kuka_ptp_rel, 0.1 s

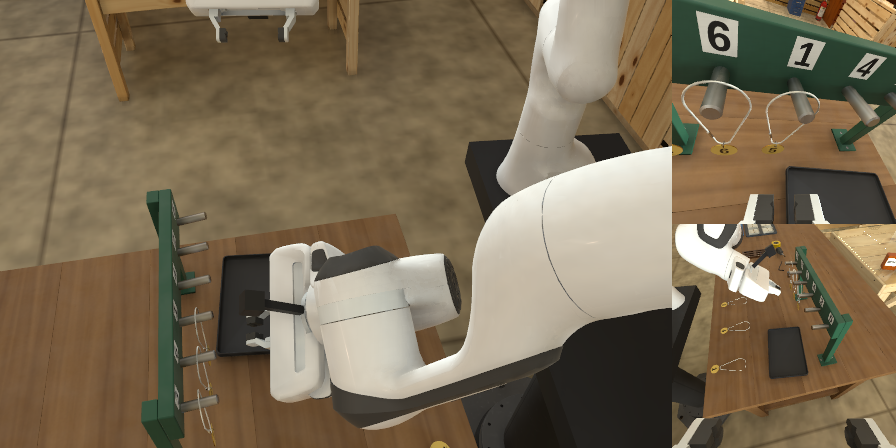R joints -10 0 1 113 54 79 71, 618 -296 364, 7 80 -60, 99 -11 -2, 80. L joints -3 17 27 123 -143 22 -17, 633 102 160, 84 -17 -51, -3 -96 28, 13. Camera 561 531 856, -6 -66 -75, -100 9 0

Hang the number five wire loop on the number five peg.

L: PTP_REL {A1 0.07, A2 -0.03, A3 -0.01, A4 -0.06, A5 0.24, A6 -0.04, A7 -0.20}
